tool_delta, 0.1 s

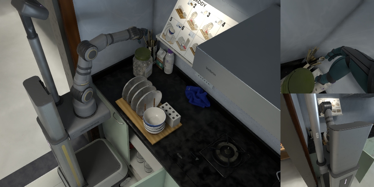R 18 1185 1449, 9 96 25, 47 -26 84, 57, tips 13 5 105, 20 74 105, 6 75 105. Base. Camera 2323, 0 77 64, 100 0 0

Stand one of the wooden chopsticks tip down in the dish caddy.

R500551540489497496478t500513500i500488500m500488500
